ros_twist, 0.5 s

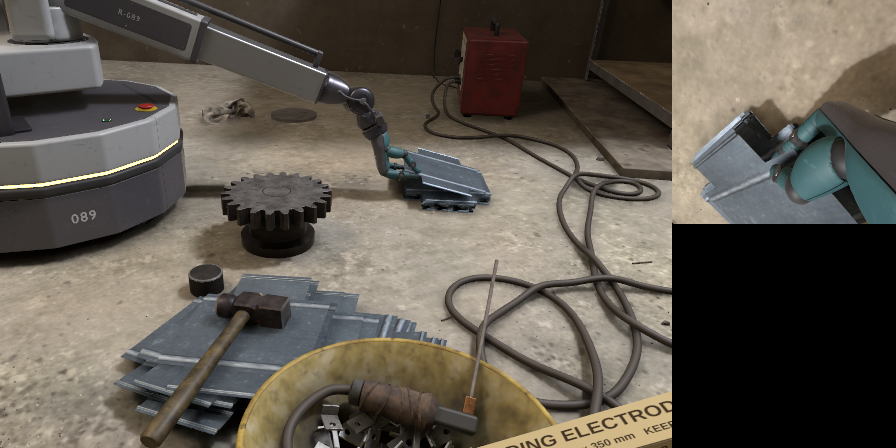R 762 -446 73, 76 -54 -36, -37 9 -93, 0, tips 16 42 121, 20 54 121, 2 52 122, -12 51 119, -28 50 106. Camera -172 -1395 558, 53 73 -43, 81 -58 2

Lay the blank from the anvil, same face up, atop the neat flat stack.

twist: {linear: {x: -0.003, y: -0.001, z: -0.032}, angular: {x: 0.07, y: 0.13, z: -0.02}}
gripper: {position: 0.000}
thumb: {thumb_x: -0.002, thumb_y: 0.000, thumb_z: 0.001}
index: {index_x: 0.000, index_y: 0.000, index_z: -0.001}
middle: {middle_x: 0.000, middle_y: 0.002, middle_z: 0.003}
ring: {ring_x: 0.000, ring_y: 0.003, ring_z: 0.001}
little: {little_x: 0.001, little_y: -0.002, little_z: -0.002}
